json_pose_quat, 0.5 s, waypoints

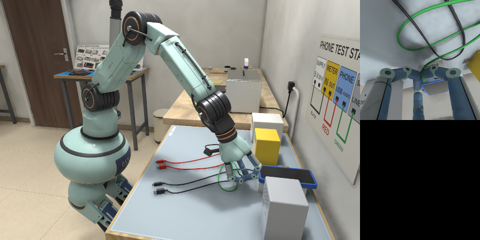R 570 -235 43, 45 1 -89, 65 68 33, 2, tips 0 -8 131, 10 6 134, -8 -1 131. Base. Camera 511 -870 489, -21 90 -38, 97 22 -2
{"arm": {"position": [0.570, -0.235, 0.043], "rotation": [0.210, 0.386, 0.893, 0.095], "gripper": 0.002, "thumb": [0.000, -0.008, 0.131], "index": [0.010, 0.006, 0.134], "middle": [-0.008, -0.001, 0.131]}, "base": [0.000, 0.000, 0.000]}

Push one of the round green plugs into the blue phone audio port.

{"arm": {"position": [0.578, -0.235, 0.044], "rotation": [0.242, 0.382, 0.886, 0.104], "gripper": 0.000, "thumb": [0.000, 0.001, 0.125], "index": [-0.006, -0.004, 0.121], "middle": [0.006, -0.003, 0.121]}}
